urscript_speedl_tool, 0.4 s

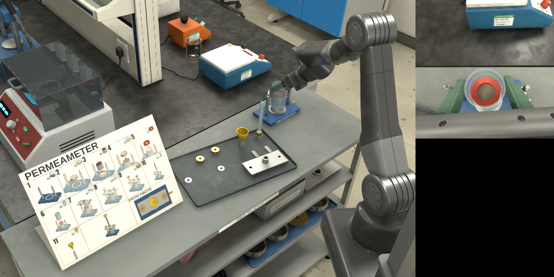R 288 1004 1492, -49 71 51, 72 0 69, 59. Base. Camera 1140, 1 65 76, 100 -1 0

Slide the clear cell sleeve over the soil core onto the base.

speedl(in_tool([-0.039, -0.003, 0.039, 0.00, 0.00, 0.00]), a=5)
rq_move(128)
set_base([0.000, 0.000, 0.000])
